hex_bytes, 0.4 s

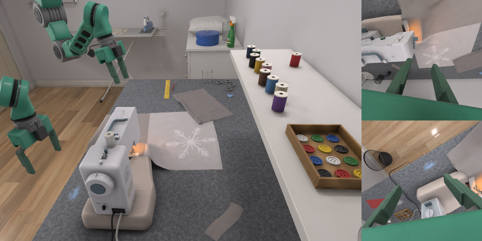R -471 515 572, 0 100 0, 31 0 95, 104. L -244 363 851, 24 97 -11, 42 0 91, 46. Base. Camera 738, -2 55 83, 100 3 0

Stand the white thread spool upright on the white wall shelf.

8008008008008008000008008008008008008008EAA7F7A04FD
